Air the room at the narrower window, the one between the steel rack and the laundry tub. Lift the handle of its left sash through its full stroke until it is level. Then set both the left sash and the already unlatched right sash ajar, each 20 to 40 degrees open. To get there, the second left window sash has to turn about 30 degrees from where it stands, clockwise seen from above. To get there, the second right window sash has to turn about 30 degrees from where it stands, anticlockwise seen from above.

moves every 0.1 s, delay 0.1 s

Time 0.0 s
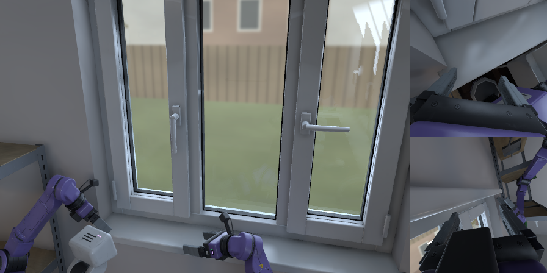C519 R489676488425533557438493422094e555716402 L405674510547584526561490422094e329694486

hold
R504497499501502498500 L503498500502499499500
R511492499503504495500 L509494500505498497500
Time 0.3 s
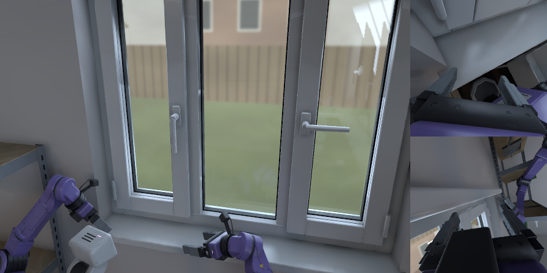C519 R489676488425533557438494422094e555716402 L405674510547584526561490422094e329694486

R521485498506508492500 L516489499509496495500
R529480497509511489500 L522484499512495493500
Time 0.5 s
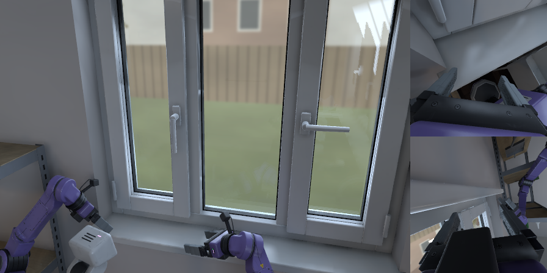C519 R492673488429535561434499424094e554715401 L407672510549581532563492423094e330694486

R535477496510513487500 L526482498514494492500
R537475495510514485500 L528481498515494491500
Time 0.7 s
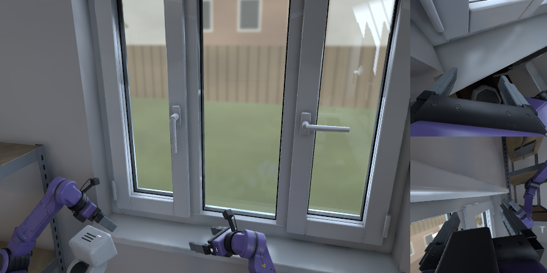C519 R497670487435536567430507429094e554715401 L411670510550578538565495424094e331693487

R537475496510514485500 L528480498515494491500
R536474496511514485500 L527480499515494491500
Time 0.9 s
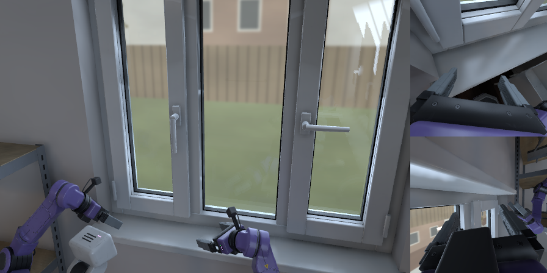C519 R505665486447537576425521438094e553713399 L417666509553569549568499427094e334692488

R537474496511514485500 L527480499515494491500
R537474495511514485500e498494501 L527480498515494490500
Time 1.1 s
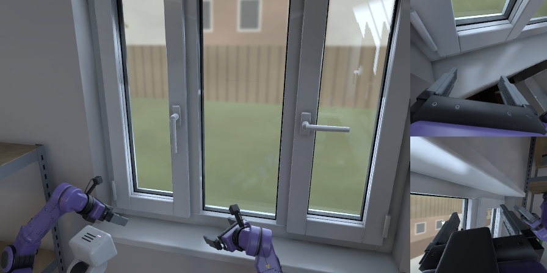C519 R512660485457536583422532446094e553711399 L422662509555561557571502430094e336691488

R537473495510514485500 L526479498515494490500
R537473496510514486500 L526479498515494491500
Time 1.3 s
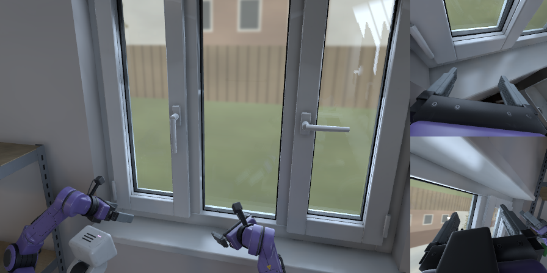C519 R519655484468534589421543455094e553710399 L427658509556552565574504433094e339689488

R537473495511514486500e498494500 L526479498515493491500
R537473494511514485500e499496501 L526479497516493491500
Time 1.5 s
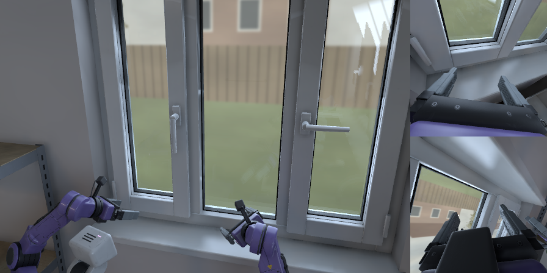C519 R526650484479530593422552465094e552709399 L432654509556542572577506437094e342687488

R537472494511514485500e499497502 L526479497516494491500
R537472494511514485500e499496503 L526479497515494491500
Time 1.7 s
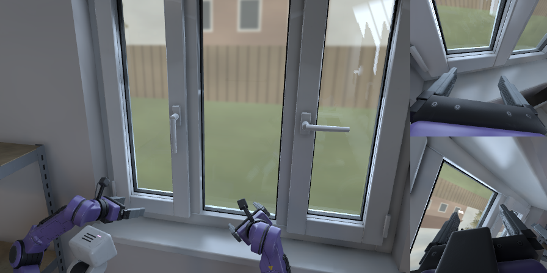C519 R533645482490525596425562476094e552708399 L437650508554531578580508441094e345686488

R537472494511515486500 L525480497515494491500
R537472494511515486500 L525479497515494491500
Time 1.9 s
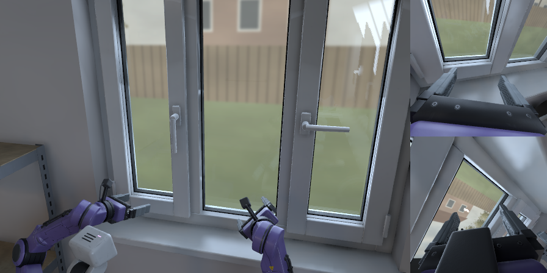C519 R538641482498521598429568484094e552708400 L440647507553524581582508444094e347685487

R537472493511514486500 L525479496516494491500
R536472493510514485500 L525479496516494491500
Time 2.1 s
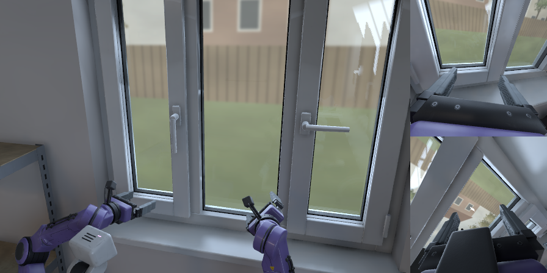C519 R545636480509513599434575496094e552707400 L445644507551513585585508448094e350683487

R536471492510514485500 L525479496515494491500
R536471492511514485500 L525479496515494491500
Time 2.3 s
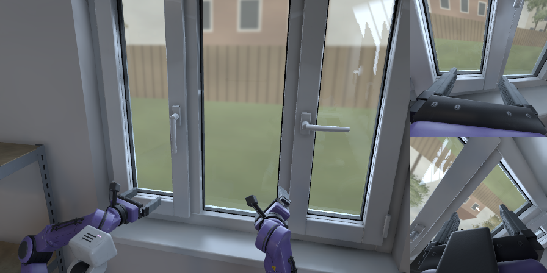C519 R551631479518506598441581506094e551707399 L450640506548501588587509452094e354681485

R536471492511514485500 L524479495515493491500
R536471492511514486500 L524479495515493491500
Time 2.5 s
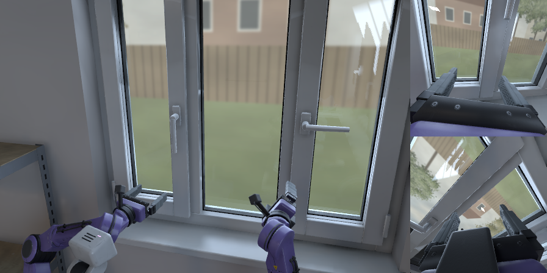C519 R558625478527497596450585516094e551706399 L454636505544490589590508456094e358679484

R536471492511514486500 L524479495516494491500e528493492
R535471491511514486500 L524479495516494491500
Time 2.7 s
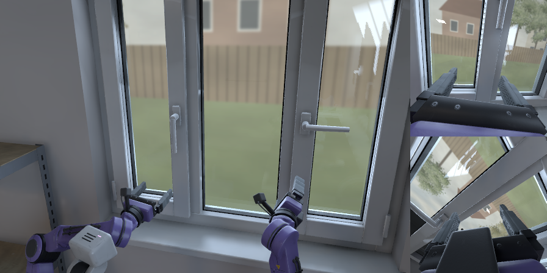C519 R566619476536486592463588528094e551706400 L460631504538477590592506462094e366676481

R534471491511514485500 L524479494516494491500
R534471491511514485500 L524479494515494491500
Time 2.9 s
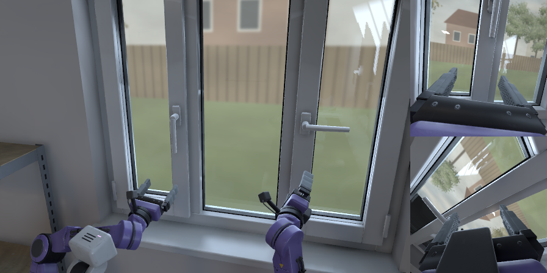C519 R573613474542476587474589537094e551706400 L464627503533466588594504467094e371675479

R531474491510513487500 L521482494513495492500
R525479493508510490500 L517486495511496493500
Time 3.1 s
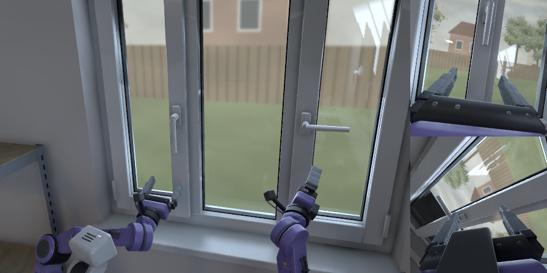C519 R577609473546469583483589543094e551706400 L468624502529459586595502469094e374674478

R515486496506506493500 L510491497507497496500
R506493498503503496500 L504496499504498498500
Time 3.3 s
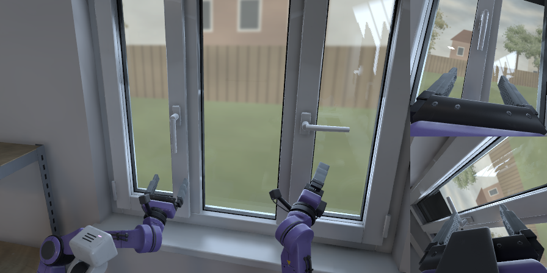C519 R582606471549462579491587548094e551706401 L471622501525452584596500472094e379674476

hold
hold
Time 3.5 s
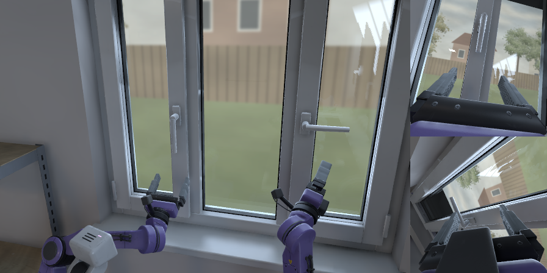C519 R583605471549460577494587549094e551706401 L471621501523450584596500473094e381674475

hold
hold
R500497500 L500497500
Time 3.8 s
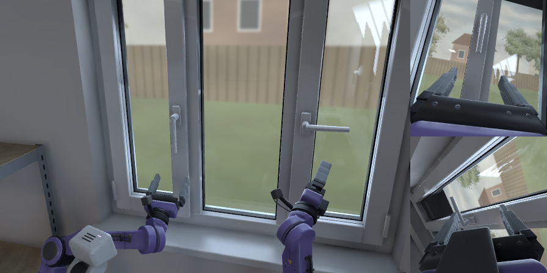C519 R583605471549460577494587549094e551706401 L471621501523450583596500473094e381674475

R500491500e500492502 L499491500e500492501
R499483500e500484502 L499483500e500483501
